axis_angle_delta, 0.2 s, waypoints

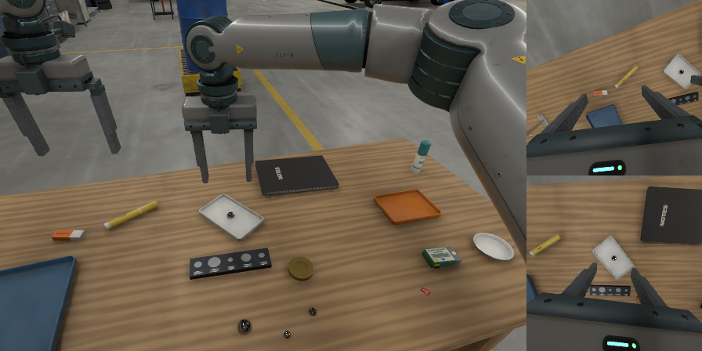R 630 45 128, 0 0 -100, 0 -100 0, 80. L 643 331 198, 0 0 -100, 0 -100 0, 128. Camera 143 -3 488, 80 -5 -60, -6 -100 0

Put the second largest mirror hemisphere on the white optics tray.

done
